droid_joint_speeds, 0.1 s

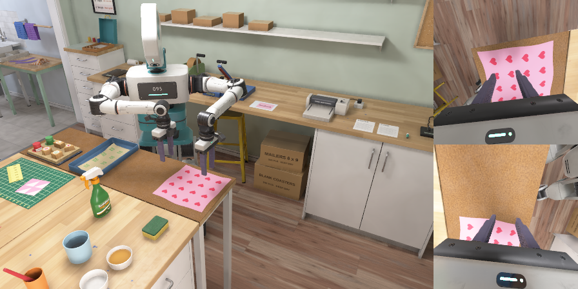R joints 94 5 -90 87 -85 90 26, 420 44 975, -1 0 -100, -83 56 1, 57. L joints 104 35 -109 75 -76 83 93, 555 241 975, -1 0 -100, 83 -56 -1, 57. Torso joints 385. Base. Camera 1814 208 1837, -86 5 -50, 7 100 -2

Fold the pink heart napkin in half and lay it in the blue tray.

[-0.16, -0.26, -0.11, -0.74, -0.12, -0.12, -0.48, 0.56, -0.32, -0.35, 0.02, -0.91, 0.00, -0.06, -0.53, 0.56, 0.000, 0.000, 0.000, 0.00]
